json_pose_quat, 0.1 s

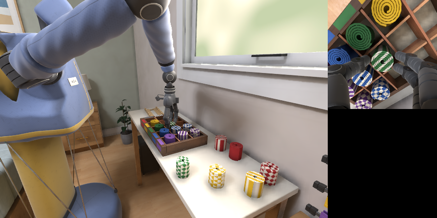R 660 -100 75, 0 0 -100, 49 87 0, 54, tips 0 -39 177, 15 38 178, -15 38 178. Base. Camera 530 -929 434, 11 94 -31, 99 -12 -3
{"arm": {"position": [0.660, -0.100, 0.075], "rotation": [0.000, 0.251, 0.968, 0.000], "gripper": 0.054, "thumb": [0.000, -0.039, 0.177], "index": [0.015, 0.038, 0.178], "middle": [-0.015, 0.038, 0.178]}, "base": [0.000, 0.000, 0.000]}

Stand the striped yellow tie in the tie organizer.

{"arm": {"position": [0.661, -0.100, 0.077], "gripper": 0.057, "thumb": [0.000, -0.040, 0.177], "index": [0.015, 0.039, 0.178], "middle": [-0.015, 0.039, 0.178]}}
